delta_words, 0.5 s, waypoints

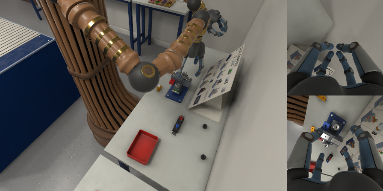R 257 648 738, 0 100 0, 70 0 -72, 112, tips 0 -66 188, 80 0 188, 0 65 188, -78 0 189. L 531 607 1054, 79 60 -8, 32 -29 90, 19, tips 0 19 179, 20 0 179, 0 -19 179, -19 0 179. Base. Camera 845, 0 78 63, 100 0 0

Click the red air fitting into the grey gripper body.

R right 0 open 84t500455491i565500470m500544491r432500469 L right 1 down 1 open 1t500501500i500501500m500500500r500500500 B500500500
